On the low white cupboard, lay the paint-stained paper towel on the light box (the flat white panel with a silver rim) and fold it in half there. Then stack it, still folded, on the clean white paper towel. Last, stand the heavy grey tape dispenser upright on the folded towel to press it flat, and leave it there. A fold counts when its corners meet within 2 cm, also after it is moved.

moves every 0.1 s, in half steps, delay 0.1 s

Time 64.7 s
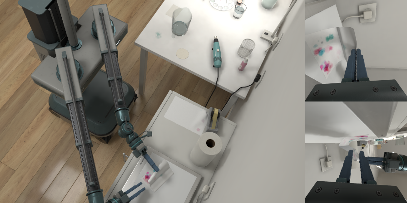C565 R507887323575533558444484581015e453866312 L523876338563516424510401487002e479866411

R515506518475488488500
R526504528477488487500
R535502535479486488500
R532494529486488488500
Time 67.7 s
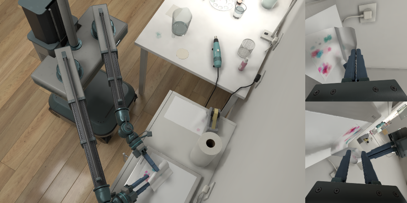C565 R514884331573528562465438570029e460866317 L523876338563516424510401487002e479866411

R498492504476490478500
R501496503483494486500
hold
hold
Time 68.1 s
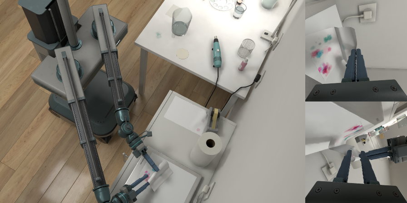C565 R514884331574527562454453576025e460866317 L523876338563516424510401487002e479866410

R499494502
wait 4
R502496501498500499492
R504496497500500500485
R504494497504500502500
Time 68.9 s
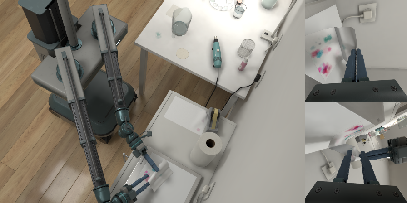C565 R514883331574527561454454576025e460866317 L523876338563516424510401487002e479866410

R504494497507502504485
R503494499508502507500
R503496499510504508500
R502496501510504508500
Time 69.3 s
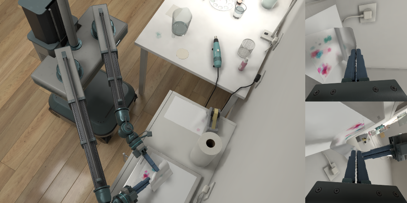C565 R515883330574527562458447574004e461866316 L523876338563516424510401487002e479866411

R499494502510504508500
R498492504517504511500
R497490505524508518500
R497490505530510521500
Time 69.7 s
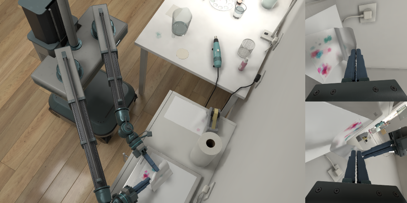C565 R515883330574526562464438569004e461866315 L523876338563516424510401487002e479866410

R497490505530510521500
R498490504530510521500
R498490504530510521500
R496490503530508521500
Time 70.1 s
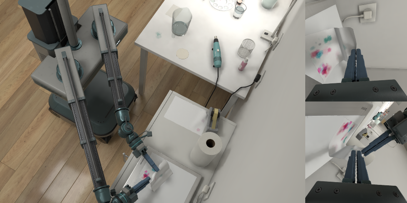C565 R514882330575524562482418554004e460866316 L523876338563516424510401487002e479866411

R497490505531508522500
R498490504531508522500
R498488504530508521500
R498488504530508521500
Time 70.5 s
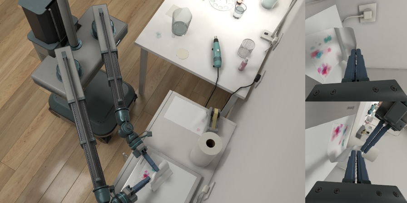C565 R514880331575522563499406535004e460866316 L523876338563516424510401487002e479866411

R498490504528508520500
R498492504517506514500
hold
hold
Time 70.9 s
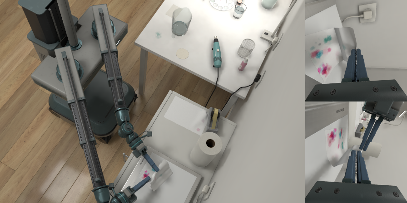C565 R514880331575521563510403521004e459866316 L523876338563516424510401487002e479866411

hold
hold
R499494502500500500495
hold
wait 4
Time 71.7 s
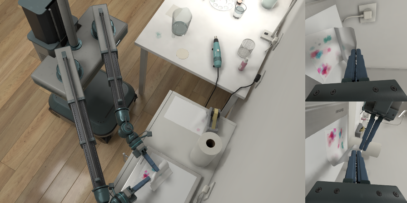C565 R514880331575521563510403521002e459866316 L523876338563516424510401487002e479866410

R500496504502500501500
R498492504511502509500
R495490504522506514500
R494488503528508520500
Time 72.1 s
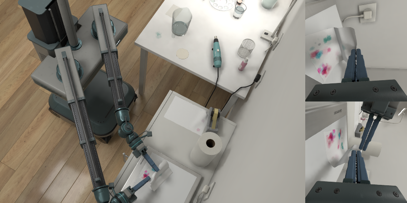C565 R513879331575520563515402513002e459866316 L523876338563516424510401487002e479866411

R493486505530508521500
R495486504530508521500
R495486504530508521500
R494488503530506521500
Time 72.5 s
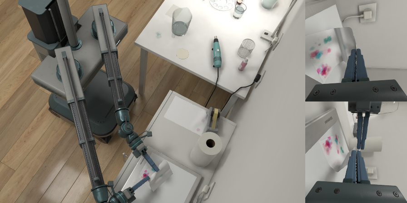C565 R512878332576518563528404494002e458866317 L523876338563516424510401487002e479866410

R494488503531506519500
R494486503531506519500
R495486504531506519500
R494488503530506521500
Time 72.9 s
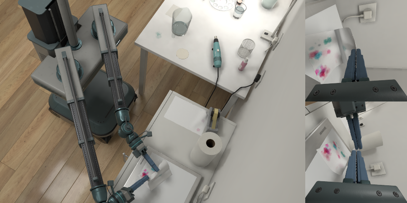C565 R511876332576515563541413472002e457866317 L523876338563516424510401487002e479866410

R494488503530506521500
R494488503530506521500
R494488503530506521500
R495488502530506521500
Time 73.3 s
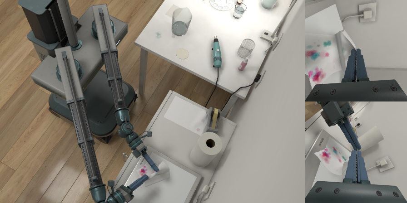C565 R511874332577513563552431450002e455866318 L523876338563516424510401488002e478866411

R495488502530504521500
R495490502530504521500
R495490502528504520500
R496492500528504520500
